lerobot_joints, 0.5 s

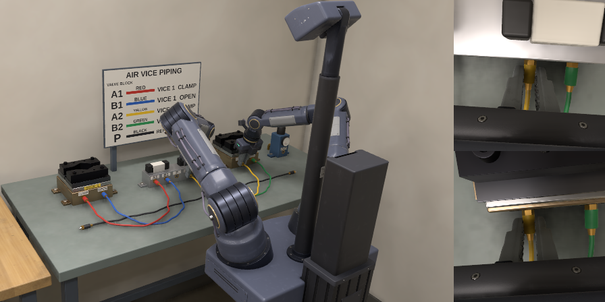R joints 38 56 51 81 -77 57 33, 617 -289 34, 32 -1 -95, -1 -100 1, 12. L joints -11 67 26 67 -63 56 57, 618 -32 34, 31 -1 -95, -2 -100 0, 12. Torso joints 528. Base. Camera -858 958 861, 73 -57 -38, -59 -80 7
{"right_j1.pos": 37.7, "right_j2.pos": 56.4, "right_j3.pos": 51.4, "right_j4.pos": 81.2, "right_j5.pos": -76.6, "right_j6.pos": 57.0, "right_j7.pos": 33.4, "right_grip.pos": 11, "left_j1.pos": -11.0, "left_j2.pos": 66.7, "left_j3.pos": 26.4, "left_j4.pos": 67.1, "left_j5.pos": -63.2, "left_j6.pos": 56.2, "left_j7.pos": 56.5, "left_grip.pos": 11, "t1.pos": 527.8, "forward.pos": 0.0, "left.pos": 0.0, "turn_left.pos": 0.0}

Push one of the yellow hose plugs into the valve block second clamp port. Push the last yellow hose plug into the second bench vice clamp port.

{"right_j1.pos": 38.8, "right_j2.pos": 54.8, "right_j3.pos": 51.3, "right_j4.pos": 84.2, "right_j5.pos": -77.5, "right_j6.pos": 54.9, "right_j7.pos": 35.2, "right_grip.pos": 0, "left_j1.pos": -11.3, "left_j2.pos": 65.0, "left_j3.pos": 25.7, "left_j4.pos": 70.4, "left_j5.pos": -64.5, "left_j6.pos": 54.1, "left_j7.pos": 59.1, "left_grip.pos": 0, "t1.pos": 527.8, "forward.pos": 1.4, "left.pos": -0.1, "turn_left.pos": 0.1}
